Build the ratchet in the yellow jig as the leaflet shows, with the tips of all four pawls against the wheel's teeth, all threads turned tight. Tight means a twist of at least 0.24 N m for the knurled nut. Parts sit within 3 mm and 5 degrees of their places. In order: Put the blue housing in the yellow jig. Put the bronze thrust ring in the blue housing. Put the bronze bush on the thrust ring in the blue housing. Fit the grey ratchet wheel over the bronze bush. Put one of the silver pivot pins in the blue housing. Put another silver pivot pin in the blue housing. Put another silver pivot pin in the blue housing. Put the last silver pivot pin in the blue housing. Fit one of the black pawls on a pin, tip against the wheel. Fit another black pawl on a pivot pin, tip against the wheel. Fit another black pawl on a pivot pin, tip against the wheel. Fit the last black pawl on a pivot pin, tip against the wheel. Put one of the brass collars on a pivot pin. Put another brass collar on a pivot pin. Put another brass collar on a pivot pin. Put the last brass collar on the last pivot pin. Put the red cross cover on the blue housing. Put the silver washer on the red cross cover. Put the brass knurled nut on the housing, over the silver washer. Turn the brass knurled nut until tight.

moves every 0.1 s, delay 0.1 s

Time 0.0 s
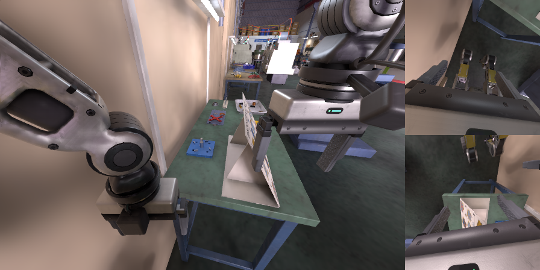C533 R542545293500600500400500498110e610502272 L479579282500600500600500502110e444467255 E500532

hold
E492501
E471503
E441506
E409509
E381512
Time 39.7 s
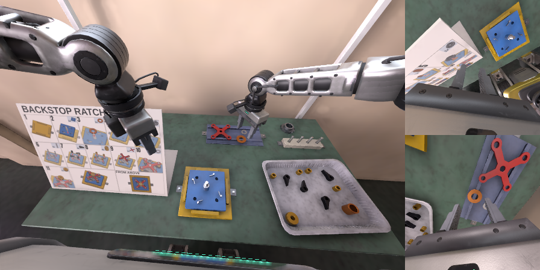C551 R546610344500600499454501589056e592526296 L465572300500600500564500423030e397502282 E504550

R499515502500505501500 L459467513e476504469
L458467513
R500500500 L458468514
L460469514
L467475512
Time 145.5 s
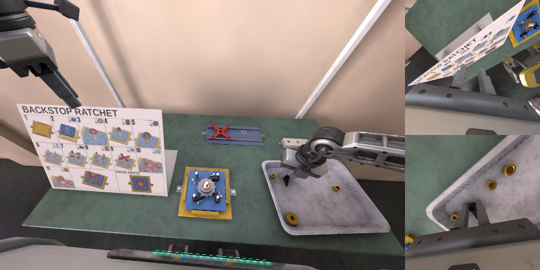C551 R582624302500600500592500462019e628538256 L432546310500600500564500423030e382508261 E504550

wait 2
R500486500
R498472500500499500500
R492463500500497500500
R483461500500495500500e500486504
R471467499500495500500e494490516
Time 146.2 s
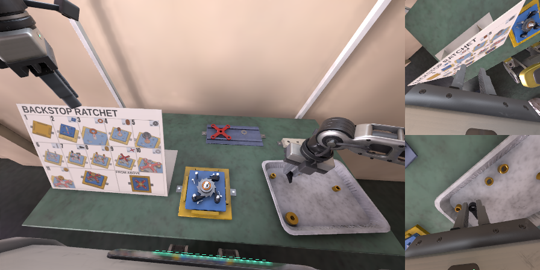C551 R580614302500600500593500464019e629535254 L432546310500600500564500423030e382508261 E504550

R460476499500494500500e489494527
R454486499500494500500
R451493500499494500500
R449498499499494500500
R449499499500494501500
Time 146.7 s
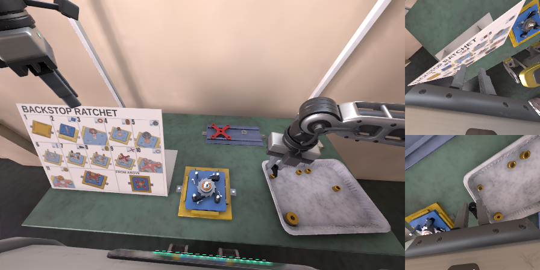C551 R559602301500600500597499474019e622532270 L432546310500600500564501423030e382508261 E504550

R449500499500494501500
R449500500500494500500e460502538
R449500499500494500500e456501535
R449500499500494501500e455502530
R449500499500494501500
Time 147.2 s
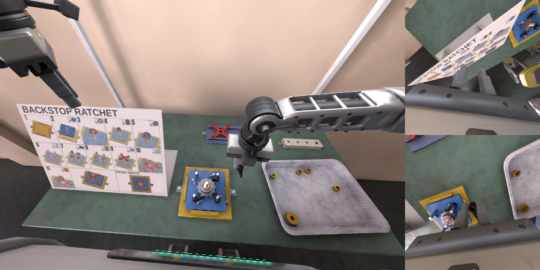C551 R531602300501600500599499486019e601534291 L432546310499600500564501423030e382508261 E504550

R450499499500494500500
R451501499500494500500
R453505499500494501500
R465510499501495501500
R479513500501497501500
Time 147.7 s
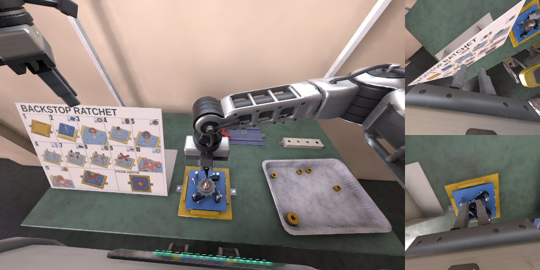C551 R504602299501600499600499497019e575536302 L432545310500600500564501423030e382507261 E504550

R491509500
hold
hold
hold
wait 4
R500501500500501499500
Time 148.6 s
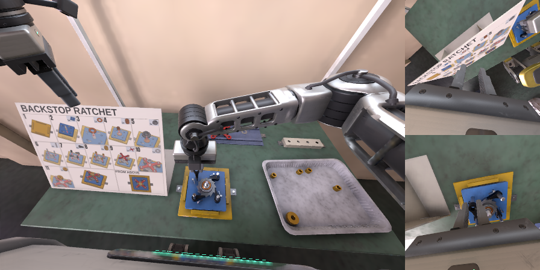C551 R498605299500600500600500500019e569538302 L432545310500600500564500423030e382507261 E504550

hold
R500502500500502500500
R500502500
R500503500500501500500
R500504500
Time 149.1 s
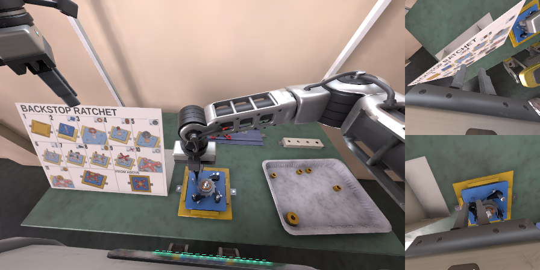C551 R498606299500600500600500497019e569538302 L432545310500600500564500423030e382507261 E504550

R500505500
R500505500
R500505500
R500505500
R500506500
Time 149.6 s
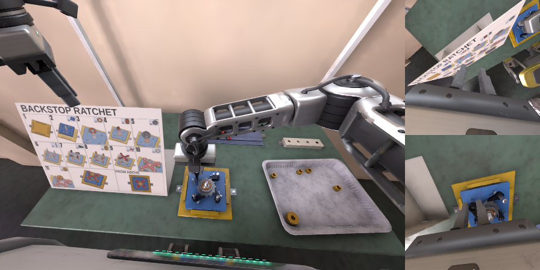C551 R498609299501600500600499497019e569540302 L432545310500600500564500423030e382507261 E504550

R500506500
R500505500
R500505500
R500505500
R500506500
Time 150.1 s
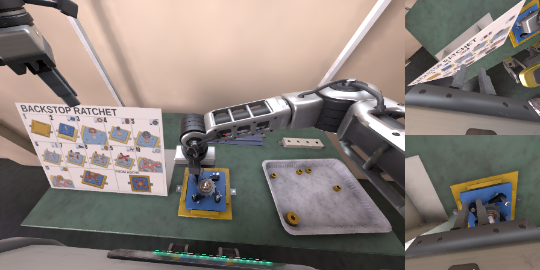C551 R498612299500600500600500497019e568542302 L432545310500600500564500423030e382507261 E504550

R500506500
R500505500
R500505500
R500505500
R500504500
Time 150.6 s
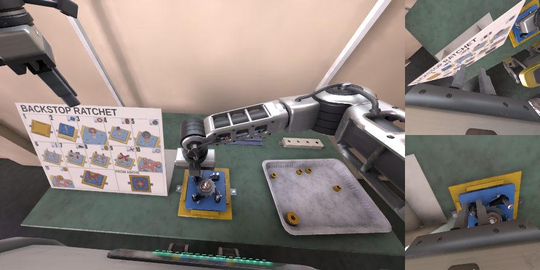C551 R498615299500600500600500497019e568543302 L432545310500600500564500423030e382507261 E504550

R500502500500499500500
R500501500500498500500
R500501500500498500500
R500502500500498500500
R500502500500498500500
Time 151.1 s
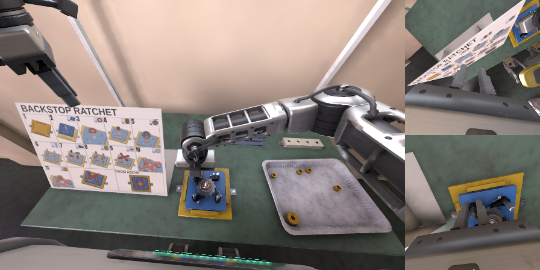C551 R498616299500600500600500499019e568544302 L432545310500600500564500423030e382507261 E504550

R500501500500498500500
R500501500500498500500
R500501500500498500500
R500501500500498499500
R500501500500498499500
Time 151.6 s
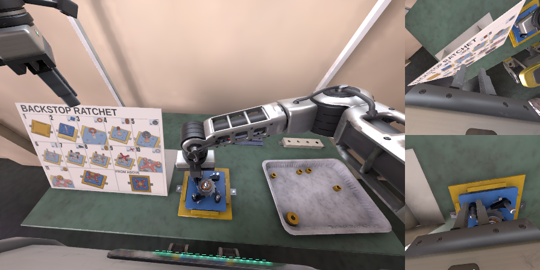C551 R498617299500600500600500503019e568544302 L432545310500600500564500423030e382507261 E504550

R500501500
hold
hold
R500501500500500500510
R500501500500500500507
hold
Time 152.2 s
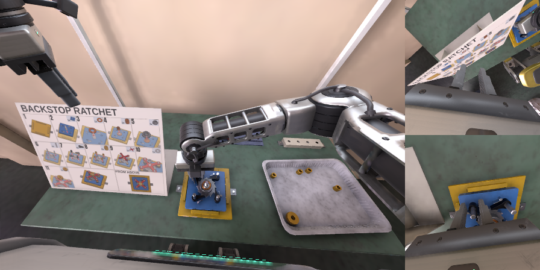C551 R498618299501600500600499505029e567544302 L432545310500600500564500423030e382507261 E504550

hold
R500492500
R500477500
R502467500
R506465501
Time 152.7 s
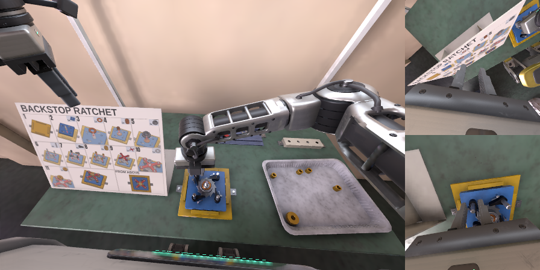C551 R498611299501600500600499505026e568542302 L432545310500600500564500423030e382507261 E504550

R519472501499499500500
R537483502499498500500
R550492504500497500500e549488487
R554497504e551490482
R554500503500498500500e553494476
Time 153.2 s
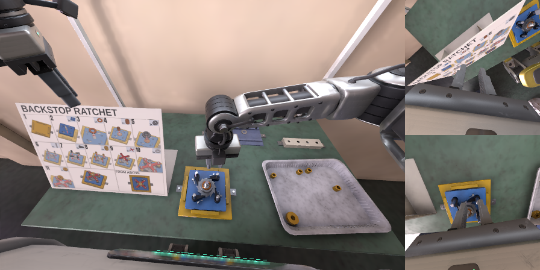C551 R515601301501600500600499508026e583534299 L432546310500600500564500423030e382508261 E504550

R555501503500497500500e551496471
R556500504e546494468
R555500504500498500500
R554500504499497500500
R555500504500497499500
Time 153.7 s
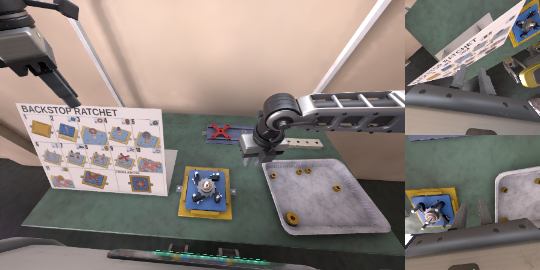C551 R546601303500600500599500512026e611531283 L432546310500600500564500423030e382508261 E504550

R555500504500498499500
R555500503500498500500
R555500504500498500500
R555500504500497499500e517496463
R554502504500497499500e513496467
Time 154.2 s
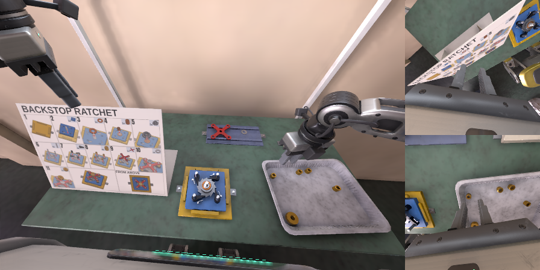C551 R576601305500600500599500516026e627531260 L432546310500600500564500423030e382508261 E504550

R554507504500498500500
R550515503500498500500
R542526502500497499500
R529531502
R515529501500498500500
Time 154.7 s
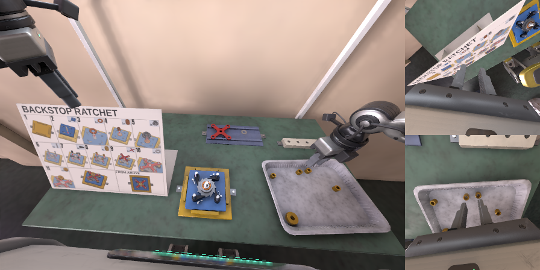C551 R602610307500600500598500521026e632531246 L432546310500600500564500423030e382508261 E504550

R505520501
R501509500
R500502500
hold
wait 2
R500507500500500500503
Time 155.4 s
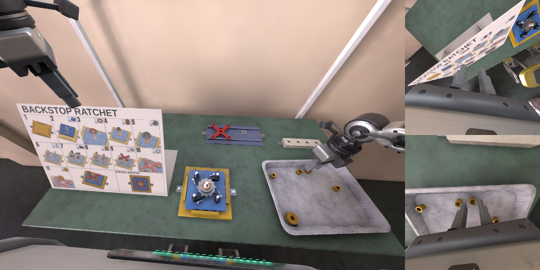C551 R604617308500600500597500522026e632533247 L432546310500600500564500423030e382508261 E504550

R501513500500500500504
R501515499
R500513499
R500508500
hold
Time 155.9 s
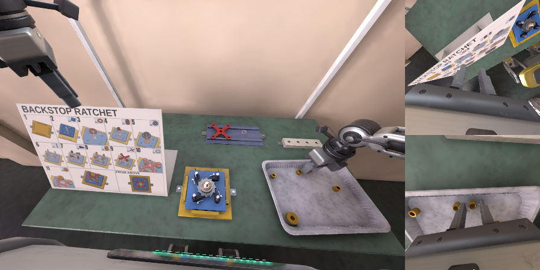C551 R605623307500600500597500522030e631535249 L432546310500600500564500423030e382508261 E504550

hold
R500500499500500500471
hold
hold
hold
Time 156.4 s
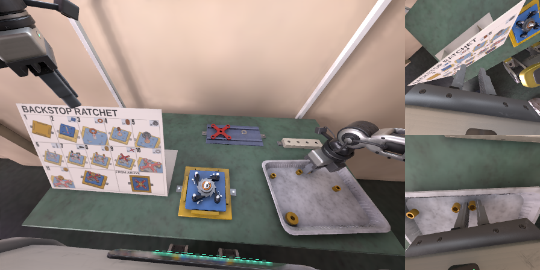C551 R605623307500600500597500522017e631535249 L432546310500600500564500423030e382508261 E504550

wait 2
R500485501
R498469500
R489460497
R479459493
R466467490
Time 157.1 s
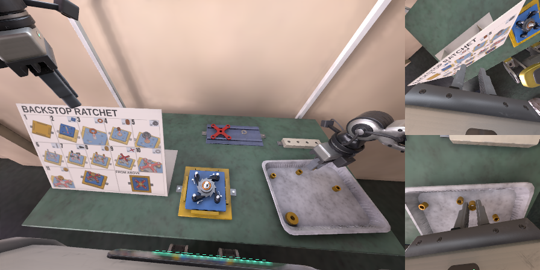C551 R603612307500600500598500522017e632533246 L432546310500600500564500423030e382508261 E504550

R456479487e499494510
R450489485500500500500e496495518
R447495484
R446499484
R446500484
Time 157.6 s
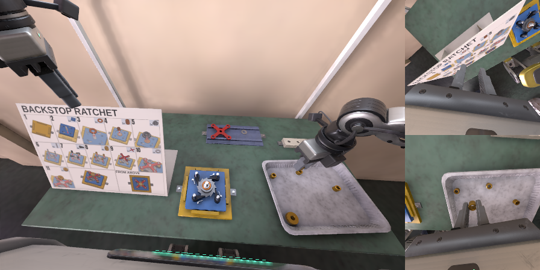C551 R579601299501600500597499522017e631530251 L432546310500600500564500423030e382508261 E504550

R447500484
R447500484
R447500484e469504547
R447500484e462503548
R447500484e458504546
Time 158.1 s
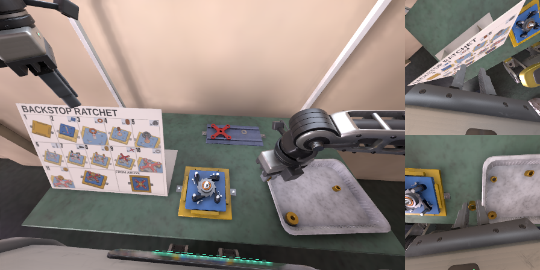C551 R550601290501600500597499522017e619532274 L432546310499600500564501423030e382508261 E504550

R447501484
R447502484
R450503485
R462509488
R476514493
